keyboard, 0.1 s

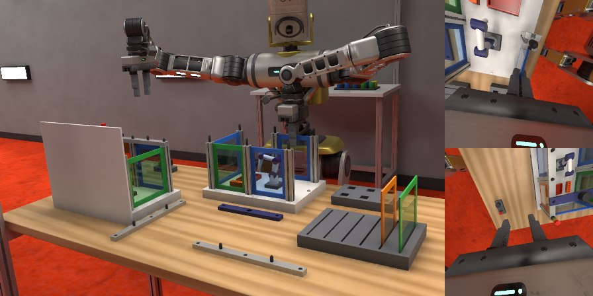R -280 161 1499, 0 100 0, -56 0 -83, 39. L 197 328 1341, 0 100 0, 56 0 83, 2. Base. Camera 477, -2 24 97, 100 7 0

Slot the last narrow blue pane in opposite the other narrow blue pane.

L> z14
